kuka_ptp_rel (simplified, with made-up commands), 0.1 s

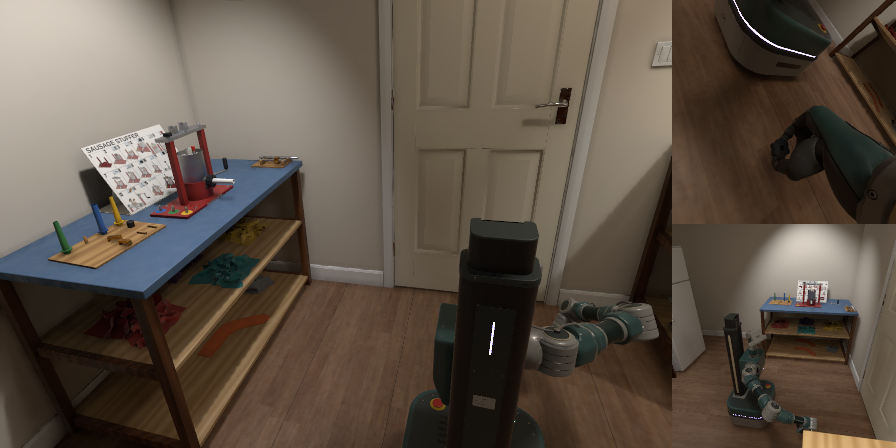R joints 81 49 -116 71 132 -74 -123, 474 -255 181, 0 0 -100, -64 77 0, 12, tips 15 28 124, 15 66 125, 6 45 63, -10 42 56, -22 42 51. Torso joints 90. Base. Camera -831 58 1349, 85 31 -43, 32 -95 -7

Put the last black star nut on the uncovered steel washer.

PTP_REL {A1 2.06, A2 0.56, A3 0.21, A4 0.39, A5 -0.03, A6 -2.18, A7 0.35}
GRIP(0.1)
SET_torso({t1 2.4})
